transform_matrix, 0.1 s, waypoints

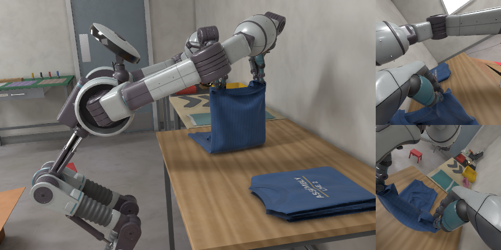R 788 -127 326, 2 -20 -98, -13 97 -20, 0, tips 21 46 154, 29 67 155, 6 64 156. L 583 -158 321, 2 -14 -99, -14 98 -14, 0, tips 22 -48 154, 30 -65 156, 6 -62 153. Base. Camera 153 -1670 608, 18 94 -28, 98 -20 -5
right matrix: -0.992 -0.126 0.024 0.788 -0.129 0.971 -0.201 -0.127 0.003 -0.202 -0.979 0.326; gripper: 0.000; thumb: 0.021 0.046 0.154; index: 0.029 0.067 0.155; middle: 0.006 0.064 0.156
left matrix: -0.990 -0.140 0.016 0.583 -0.141 0.980 -0.140 -0.158 0.004 -0.141 -0.990 0.321; gripper: 0.000; thumb: 0.022 -0.048 0.154; index: 0.030 -0.065 0.156; middle: 0.006 -0.062 0.153
base: 0.000 0.000 0.000

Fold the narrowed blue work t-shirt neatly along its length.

right matrix: -0.991 -0.133 0.029 0.786 -0.137 0.966 -0.217 -0.111 0.001 -0.219 -0.976 0.325; thumb: 0.023 0.065 0.148; index: 0.029 0.056 0.151; middle: 0.006 0.056 0.152
left matrix: -0.990 -0.140 0.008 0.582 -0.140 0.987 -0.083 -0.141 0.004 -0.083 -0.997 0.321; thumb: 0.026 -0.085 0.136; index: 0.028 -0.039 0.143; middle: 0.007 -0.054 0.148
base: -0.001 0.000 0.000
